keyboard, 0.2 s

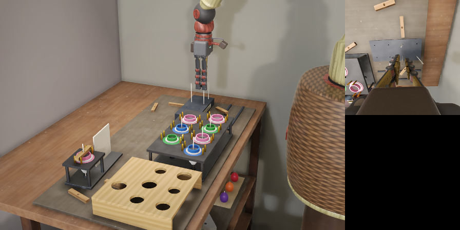R 118 564 1538, 0 100 -1, 39 1 92, 16. Base. Camera 687, 0 41 91, 100 0 0

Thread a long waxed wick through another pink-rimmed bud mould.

> f4
